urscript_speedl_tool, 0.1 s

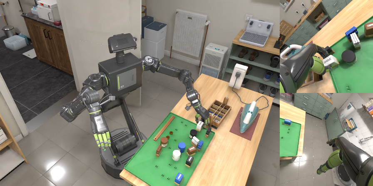R -178 907 731, 0 100 0, 43 0 -90, 96, tips 15 -12 123, 21 106 124, 4 106 125, -13 107 122, -28 104 102. L 434 1169 1067, 1 100 0, -81 0 58, 29, tips 15 -25 124, 24 -68 125, 6 -69 125, -10 -40 60, -21 -40 54. Base. Camera 1256, 0 64 77, 100 0 0

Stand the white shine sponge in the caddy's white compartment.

speedl(in_tool([0.000, 0.000, 0.000, 0.00, 0.00, 0.00]), a=5) # right
rq_move(0) # right
set_thumb([0.000, 0.000, 0.000]) # right
set_index([0.000, 0.000, 0.000]) # right
set_middle([0.000, 0.000, 0.000]) # right
set_ring([0.000, 0.000, 0.000]) # right
set_little([0.000, 0.000, 0.000]) # right
speedl(in_tool([-0.045, -0.016, -0.214, 0.00, 0.00, 0.00]), a=5) # left
rq_move(217) # left
set_thumb([0.000, 0.000, 0.000]) # left
set_index([0.000, 0.000, 0.000]) # left
set_middle([0.000, 0.000, 0.000]) # left
set_ring([0.001, -0.010, -0.017]) # left
set_little([0.000, -0.004, -0.013]) # left
set_base([0.000, 0.000, 0.00])
